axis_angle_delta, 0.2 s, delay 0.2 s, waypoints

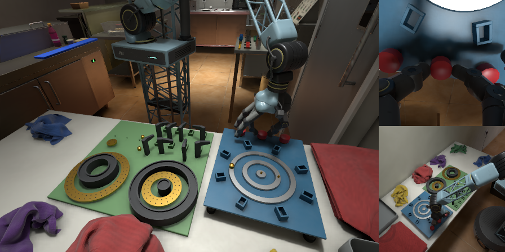R 276 718 87, 1 -3 -100, 31 -95 3, 30, tips 0 -29 176, 30 94 176, 0 25 178, -30 95 176. Camera 889 744 533, -70 -39 -60, -47 88 -3

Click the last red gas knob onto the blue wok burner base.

position: 0.0 -0.1 -0.6; rotation: 0.27 0.57 0.78 0.6; gripper: 1.4; thumb: 0.0 3.4 -1.6; index: 0.0 0.3 -0.1; middle: 0.0 -5.1 -3.0; ring: 0.0 0.2 -0.1
